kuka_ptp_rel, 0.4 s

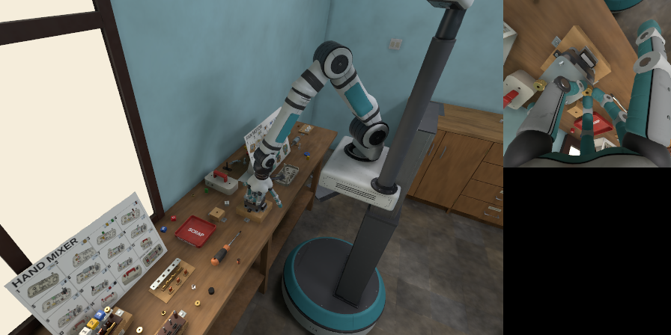R joints -44 31 123 -19 23 -23, 399 286 121, 13 -5 -99, 10 99 -4, 11, tips 0 -13 146, 100 -33 139, 10 10 146, -7 12 146, -97 -31 142. Torso joints 741. Base. Camera -21 1062 958, 40 -69 -60, -86 -51 2

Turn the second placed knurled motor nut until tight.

PTP_REL {A1 -0.13, A2 1.30, A3 -2.72, A4 1.93, A5 4.77, A6 21.88}
GRIP(16.7)
SET_thumb({thumb_x 0.0, thumb_y 5.1, thumb_z -6.1})
SET_index({index_x -7.2, index_y 2.4, index_z 4.0})
SET_middle({middle_x -5.7, middle_y -3.0, middle_z -6.1})
SET_ring({ring_x 0.1, ring_y -4.6, ring_z -3.8})
